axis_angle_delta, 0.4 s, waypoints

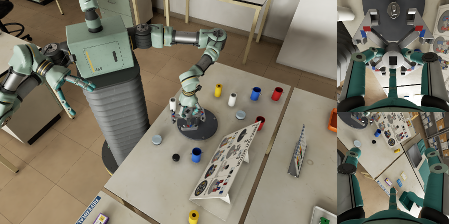R 384 -102 523, 48 61 -63, 87 -39 29, 142, tips 0 -82 147, 71 41 147, -71 41 147. L 361 339 200, 0 -1 -100, 51 86 -1, 42, tips 0 30 145, 25 -15 145, -25 -14 145. Base. Camera 1075 33 1159, -61 17 -78, 32 95 -4

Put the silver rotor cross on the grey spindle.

right position: 0.0 0.0 0.0
left position: -4.8 8.5 -0.9; rotation: 0.01 -0.01 1.00 11.2; gripper: 2.7; thumb: 0.0 -3.2 -1.7; index: -3.7 2.5 -2.8; middle: 3.7 2.4 -2.8
